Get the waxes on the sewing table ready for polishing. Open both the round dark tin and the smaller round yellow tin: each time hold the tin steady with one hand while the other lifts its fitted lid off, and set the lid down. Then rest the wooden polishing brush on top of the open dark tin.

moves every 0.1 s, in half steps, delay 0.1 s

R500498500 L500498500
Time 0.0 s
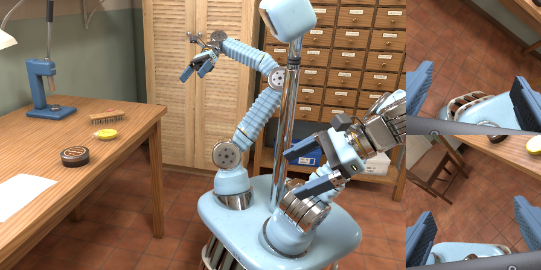C523 R490578569452547426433536565094e577580567 L547588405424562519499468595094e624575463

Le489494508
Le471482518
Le456476525
Le451476524
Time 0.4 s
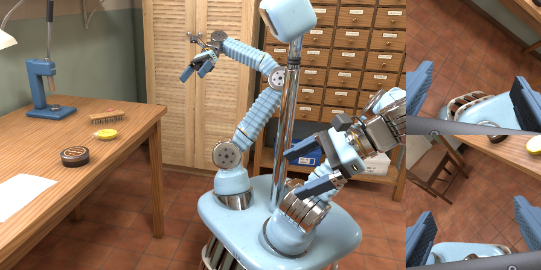C523 R490578569452547426433536565094e577580567 L548588405424562519499468595094e622573465

Le449478522
Le448478521
Le446478517
Le446480515
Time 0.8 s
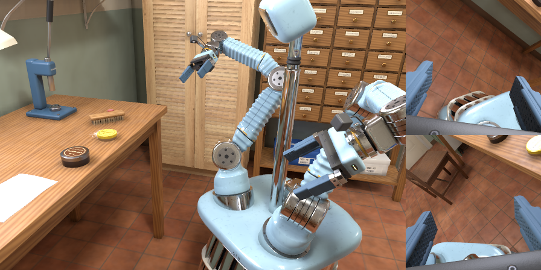C523 R490578569452547426433536565094e577580567 L548588405424562519498468595094e612569469

Le447482512
L498498501e447484509
R491502494 L491500504e458490511
R479506485503498500500 L479504513498500501500e478498514
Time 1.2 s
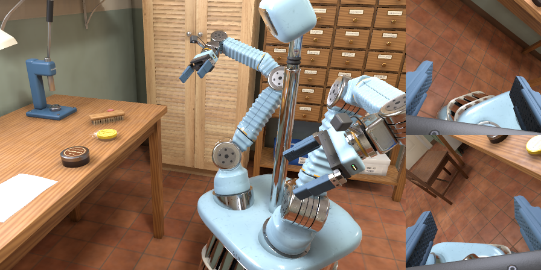C523 R490578569452547426433536565094e577580567 L547588405424562519498468595094e601565472

R460512470506494501500 L460508527498502504500
R442520451510490503500 L438512541496502505500
R425528438511488505500 L421518551495502506500
R416532433511488505500 L413520557494502509500
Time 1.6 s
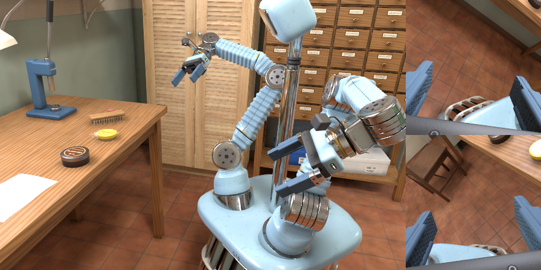C523 R481582561455550426430532564094e574578567 L538591411422560519500470595094e598565477

R415532431511488505500 L409520559494502509500
R414530429511488505500 L408520560494502509500
R414532429512490506500 L408522560494502509500e496508532
R415532431512490506500 L409522559494502509500e495506526
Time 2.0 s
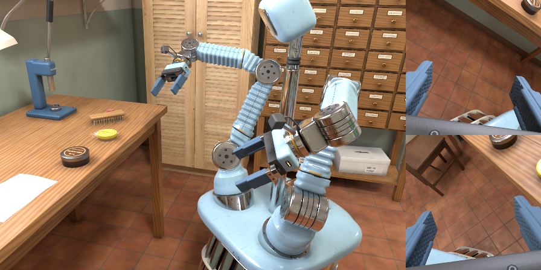C523 R464589547461554426423525559094e564572569 L519596423419556518504474597094e599567485

R415532431512488506500 L409522559494502509500e496504518
R414530429511488505500 L409520562494504509500e497504512
R414530429511488505500 L409520562494504509500
R414530429512488506500 L411520561494502509500
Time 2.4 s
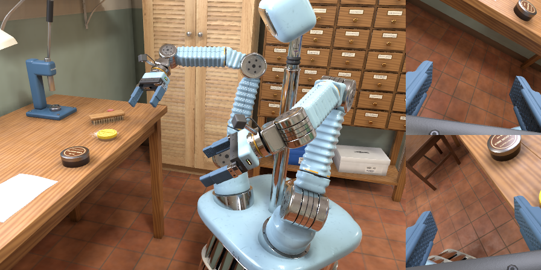C523 R445596532466560428417517554094e544566571 L499601437416552518508479597094e597568489

R414530429512488506500 L409520559494502509500
R414530429512490506500 L409520562494502509500e482490486
R415530431511490505500 L411520561494502509500e476488481
R415530431511490505500 L411520561494502509500e471486474
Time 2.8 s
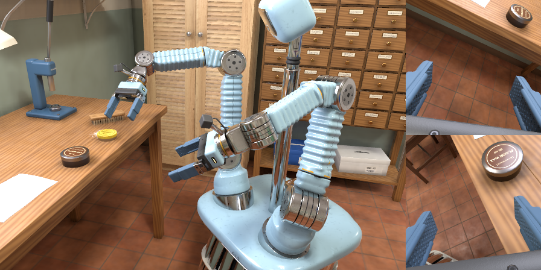C523 R429602519469565430413511548094e529564572 L482605447414549517510482598094e595567487

R414530429512488506500 L411520561495502511500e466486463
R415530431512488506500 L412518559495504511500e456484460
R418528432512488506500 L411518561494504509500e446486463
R421526436509490506500 L411516561494502509500e433492482
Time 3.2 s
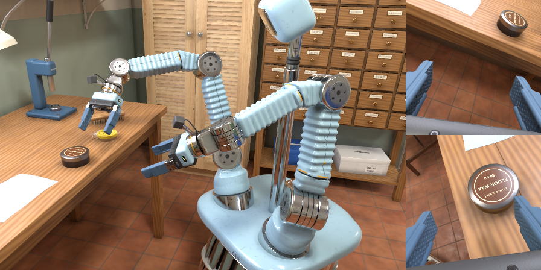C523 R410610504474570434409504540094e500568570 L461611461412544517513487598094e585563479

R434522447508492504500 L411516561494502512500e419506528
R452514461505494504500 L412516559494502512500e407518563
R473506477 L411518561494504509500e404530575
R490500490502500503500 L409518562494504509500
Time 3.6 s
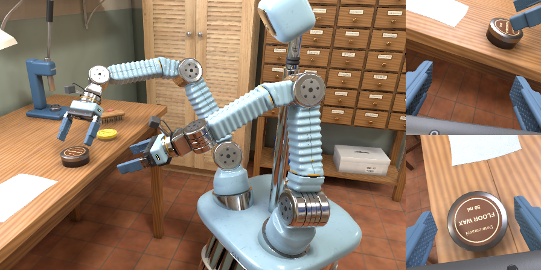C523 R399614495476573435407501536094e487573567 L443615473410539517515492599094e568566488

L411520561494504509500
L411518561495504511500
L412518559495502511500
L417516556494502509500
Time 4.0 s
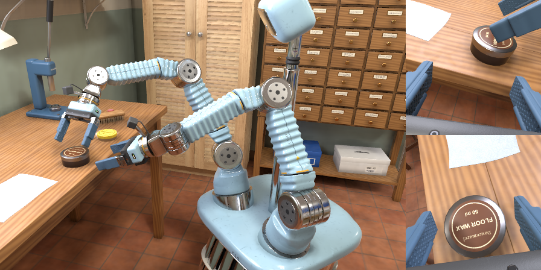C523 R399614495475573436407500536094e486573566 L427620484408535518517496598094e554573498

L435512547496502508500
L453506534498502507500
L474500519
hold
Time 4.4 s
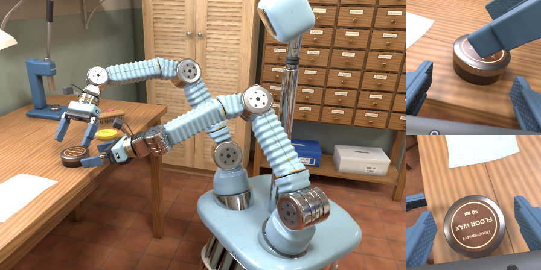C523 R399614495475573436407500536094e487573566 L414623492407532518518500598094e543582505

hold
hold
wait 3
R504494499 L503494500
R504492499 L504492499
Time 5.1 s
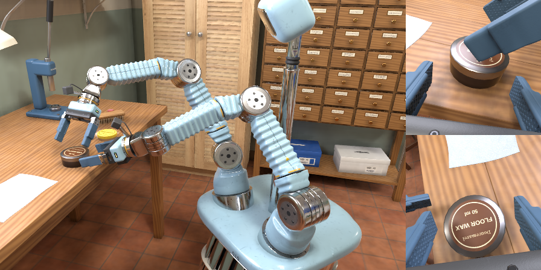C523 R399614495475573436407500536094e487573566 L413623492407531518519500598094e542583506

hold
hold
hold
R504506495 L494504502
R505516494 L485510506498502501500
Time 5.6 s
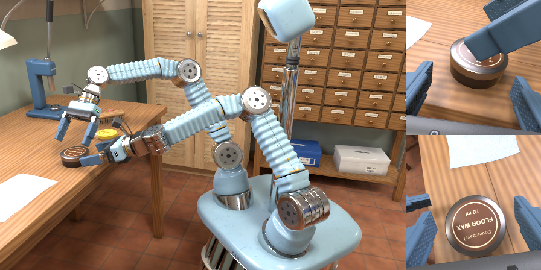C523 R399614495475573436407500536094e487573566 L414623492407531518519500598094e542583505

R504524492 L474518512
R502528493 L466518515501502502500
R502524496 L461514511
R503516498 L462506508
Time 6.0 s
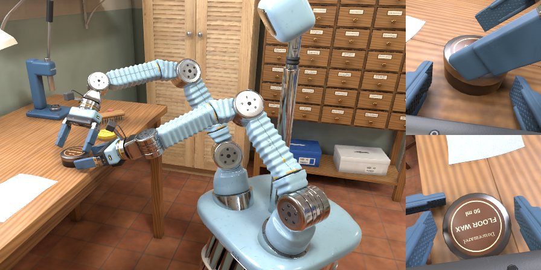C523 R400620494475573436407500536094e486573566 L407627495407531519520500598094e537587507

L472502506
L481500504
R502496499
L497496502
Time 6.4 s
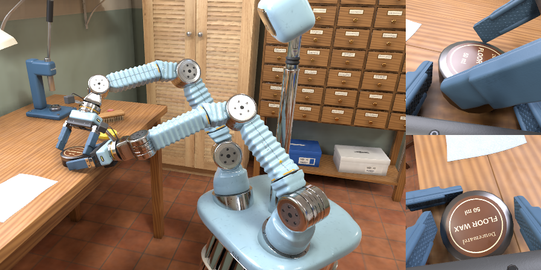C523 R400621494475573436407500536094e486573567 L402628496407531519520500598094e532590506

L500496500500502500500
hold
hold
R503496500500500500460 L502496499500500500460
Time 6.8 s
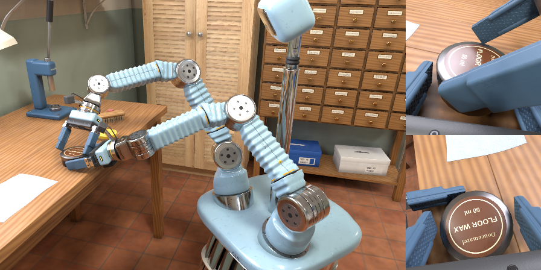C523 R400621494475573436407500536094e486573566 L401628496407531519520500598094e531590505

R503496500500500500460 L502496499500500500460
R502496499500500500460 L502496499500500500460
R502498499500500500490 L503496498500500500490
R503494500500500500490 L503496498501500502490
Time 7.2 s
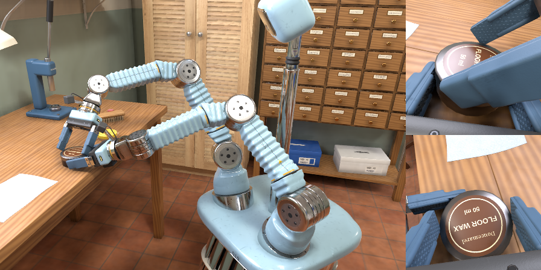C523 R400621493475573436407500536086e486573566 L401628496407531519520500598084e531590505

R503490500500500500490 L502496499500500503490
R503480500
R503468500
R503464500
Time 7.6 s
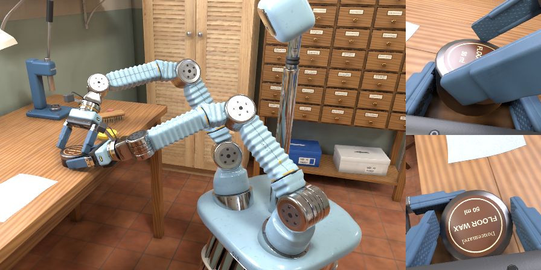C523 R400619494475573436407500536086e486573566 L401628496407530519520500598084e531590506

R503470500
R503478498
R503488498
hold
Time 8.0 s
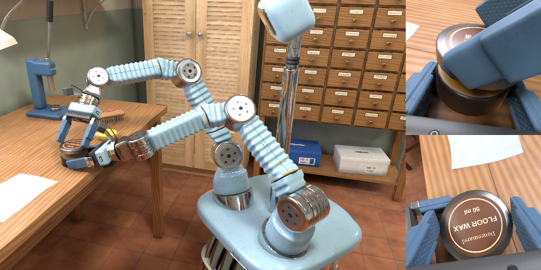C523 R400614494475573436407500536086e487573566 L401628496407530519520500598084e531590506

hold
R498494511
R492492526
R482490553
R474496576
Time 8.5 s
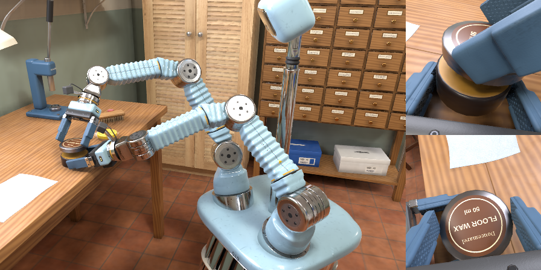C523 R398614497475573436407500536086e487573567 L401628496407530519520500598084e531590506

R469508590500502500500
R469522587
R476540575
R483554557
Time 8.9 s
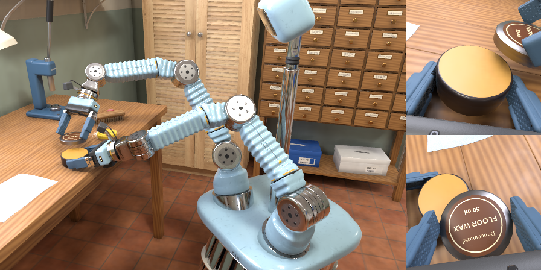C523 R393616512475573436407500537086e485575570 L401628496407530519520500598084e531590506

R489554535
R494542519
R499526508
R501514504
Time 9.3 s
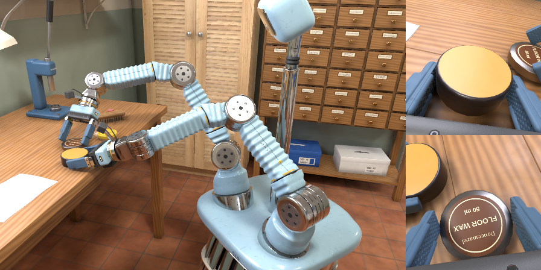C523 R390626521475573436407500537086e483577572 L401628496407530519521500598084e531590506

R503504500
R503500500500500500510 L504496499500500500511
hold
hold
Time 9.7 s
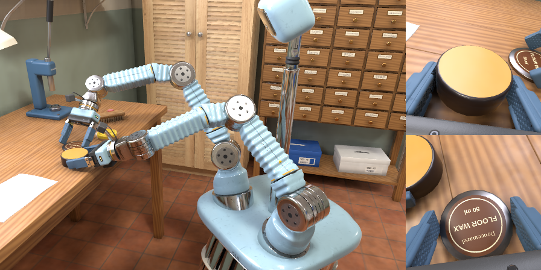C523 R390629521475573436407500537094e483577572 L402628496407530519520500598094e531590506

L500498500
hold
hold
hold
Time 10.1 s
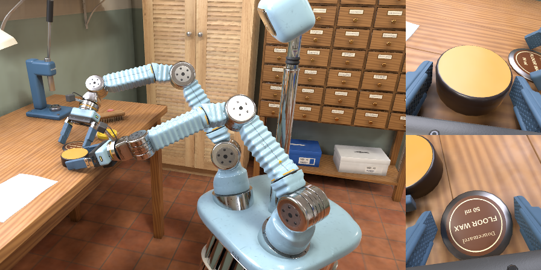C523 R390629521475573436407500537094e483577572 L401628496407530519521500598094e531590506

R502488499 L512494496
R504478502 L524490495
R511458505 L542478494
R518446511501502502492 L556466496499502498500
R527444520503510500500 L562462507499508498500
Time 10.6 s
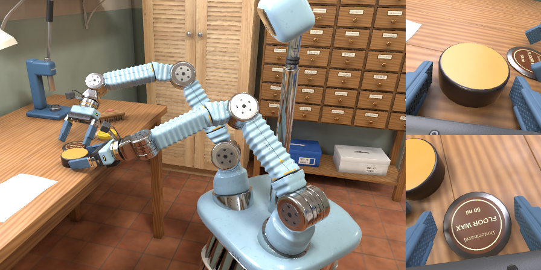C523 R390625522475573436407501537094e484576572 L405626496407530520521500598094e535588506

R534454530502518499500 L557464527498514497492
R539472536502526499500 L546476556499524496500
R542486541503532498500 L535486578498532494500
R545494541503536498500 L529494590497536492500
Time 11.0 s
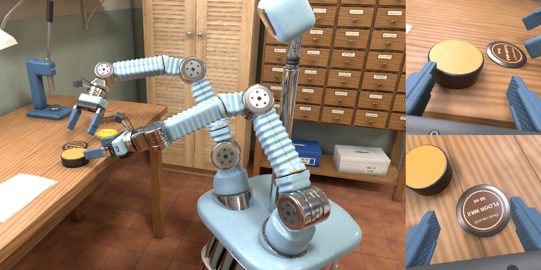C523 R396617528468574440412500547086e494571573 L416620501410532528530501596086e544580504

R546496543503536498500 L527496594495538494500
R546498543503536498500 L527498594496538495500
R545498544503536498500 L526498593498538494500
R542500541503532498500 L520500582498532494500
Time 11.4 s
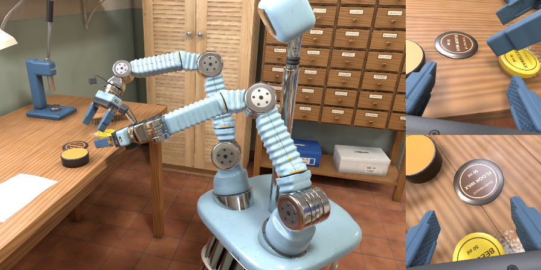C523 R405617536456575451426500568086e511566572 L421620519421537549553501585086e545579502

R540504538503524498500 L514504567498526494500
R532506526502514499500 L507506547499518498500
R522506516502506499500 L502506526500510500500
R512502509 L500504510
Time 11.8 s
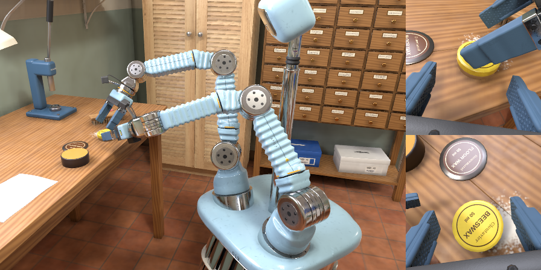C523 R413618544448576461440500580086e523564571 L424621534433540562568501573086e542581502

hold
R503496500500500500500
hold
hold
R498502494 L496500505
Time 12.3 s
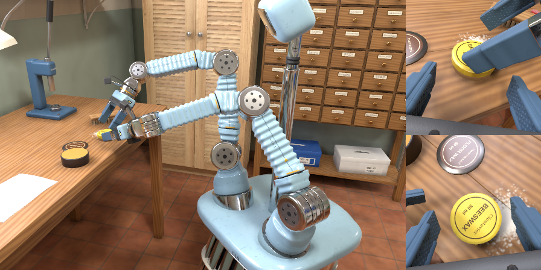C523 R413619545449577461440500580086e523564571 L424622535433540563569500573086e541581503

R493510490 L488508511
R490520490 L480516520
R491522492 L475520526500498497500
R495518494 L471514528
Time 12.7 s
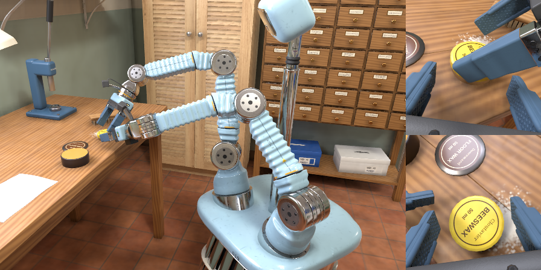C523 R412622543449577462440500580086e521564571 L421624538434540563569500573086e539584504

R499512496 L473510527
R503504498 L480504520
L487500512
L495496506
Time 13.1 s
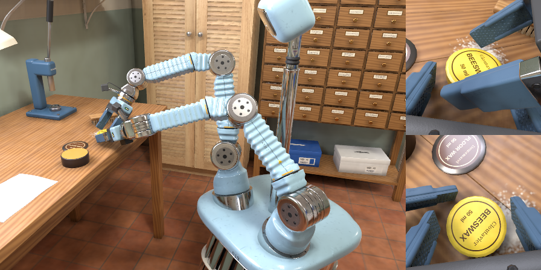C523 R411625543449577461440500580086e520564571 L415627543434541562568499573086e533589506

L500496503
hold
hold
R502498499500500500460
R502498499500500500460
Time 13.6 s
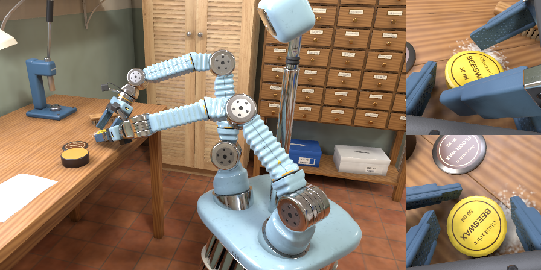C523 R411625543449577461440500580086e520564571 L415627543433541562568499573086e533589506

R502496499500500500460
R503496500500500500460
R503496500500500500490
R503496500501500502490
R502492499501500502490
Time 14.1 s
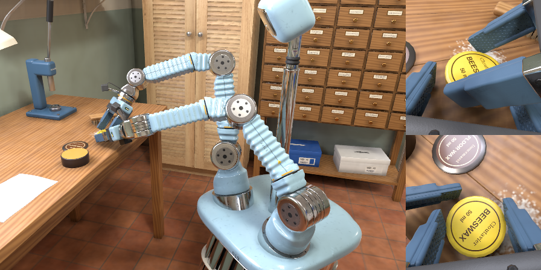C523 R411625543449577462440500580070e520564571 L415627543433541562568499573086e533589506

R503482498
R505474496
R506472495
R506476495
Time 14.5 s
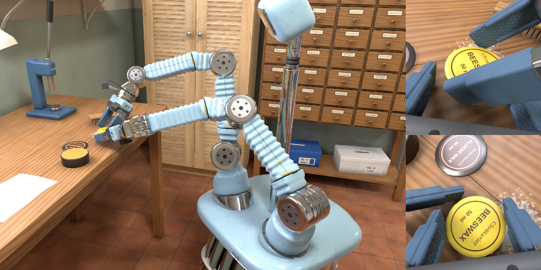C523 R411622542448577462440500580070e521564571 L415627543433541562568499573086e533589506

hold
hold
hold
L503496500498500501460
L503496500498500501460
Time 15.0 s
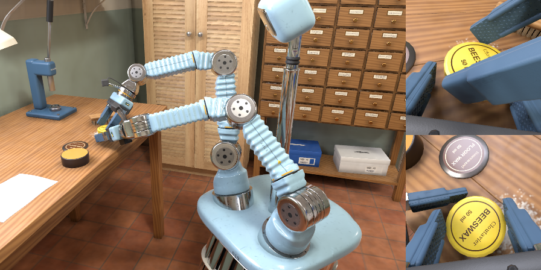C523 R412620542449577462440500580070e522564571 L415627543433541562568499573086e533589506

L502496499500500500460
R503496500 L500496497501500502460
L502496499501500502490
L502496499500500500490
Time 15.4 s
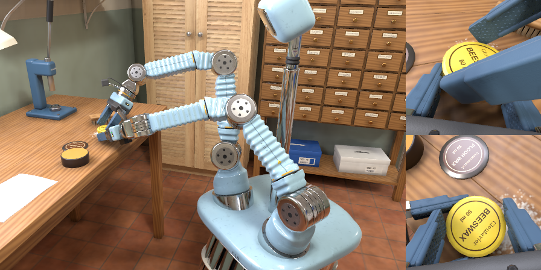C523 R412620542448577462440500580069e522564571 L415627544433541562568500573067e533589506

R503492500 L502496499500500500490
R503488500
R503480500500500500500
R503468500
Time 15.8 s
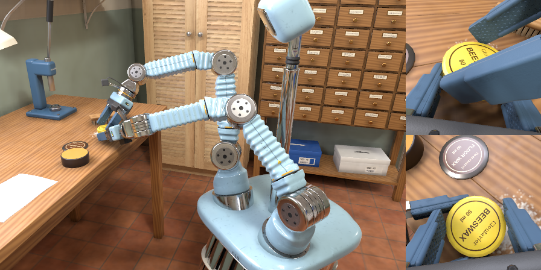C523 R412620542448577462440500580069e522564571 L415627544433541562568500573067e533589506

R503466500
R502468499
R503478498
hold
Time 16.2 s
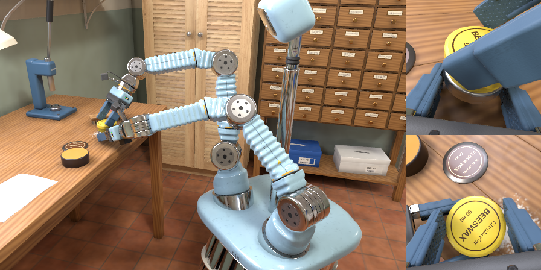C523 R412614542448577462440500580069e522564570 L415627544433541562568500573067e533590506

hold
hold
R492494503
R479492505
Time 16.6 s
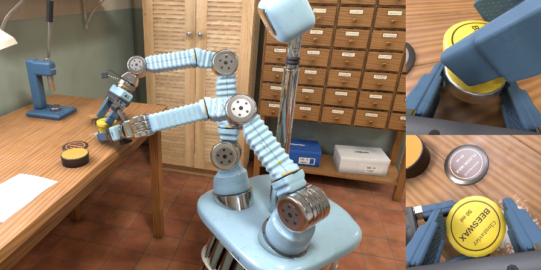C523 R412613542448577462440500580069e522564570 L415627544433541562568500573067e533590506

R454492509
R434494511
R419500515
R416510517
